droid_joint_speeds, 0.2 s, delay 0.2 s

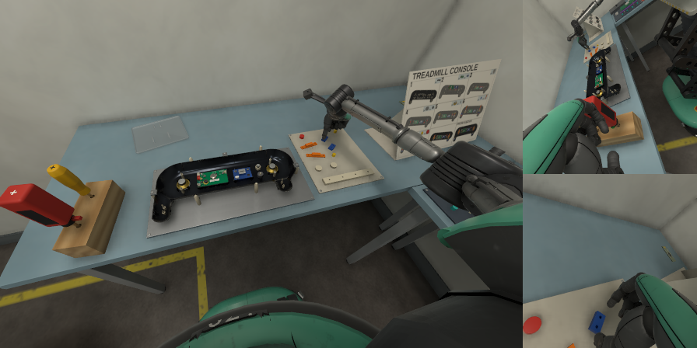R joints 57 47 -54 69 30 -71 71, 619 -436 37, 0 1 -100, 65 -76 0, 26, tips 15 19 124, 15 75 126, 6 44 74, -10 41 66, -21 39 60. L joints 43 108 -45 98 141 -78 -87, 342 460 223, -1 0 -100, -26 97 0, 16, tips 17 -25 107, 17 -68 108, 6 -43 74, -10 -41 66, -21 -39 59. Torso joints 274. Base. Head -15 47. Camera 117 -20 515, 59 -18 -79, -25 -97 2

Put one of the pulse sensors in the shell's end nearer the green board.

[-0.04, -0.06, -0.01, -0.10, -0.04, 0.09, 0.02, 0.73, 0.000, 0.000, 0.000, 0.000, 0.000, 0.000, 0.000, 0.000, 0.000, 0.000, 0.000, 0.000, 0.000, 0.000, 0.000, 0.00, 0.00, 0.00, 0.00, 0.00, 0.00, 0.00, 0.84, 0.000, 0.000, 0.000, 0.000, 0.000, 0.000, 0.000, 0.000, 0.000, 0.000, 0.000, 0.000, 0.000, 0.000, 0.000, 0.000, 0.000, 0.000, 0.00, 0.00, 0.00]
